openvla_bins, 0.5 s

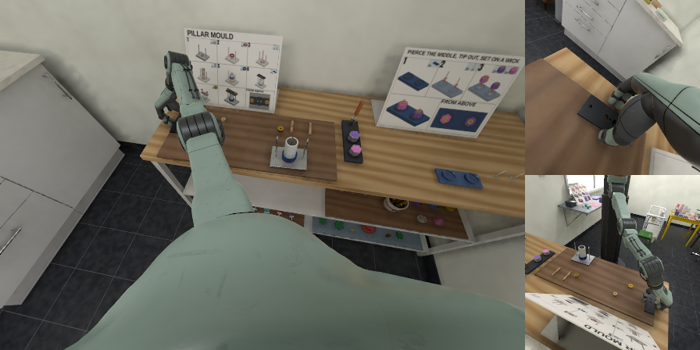R -380 -243 855, 14 53 84, -98 -3 19, 62, tips 20 14 149, 31 96 150, 8 95 149, -13 49 80. Camera 629, 0 -52 -86

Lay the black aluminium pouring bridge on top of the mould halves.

126 127 128 128 128 128 131 128 129 128 128 128 128 128 128 128 128 128 128
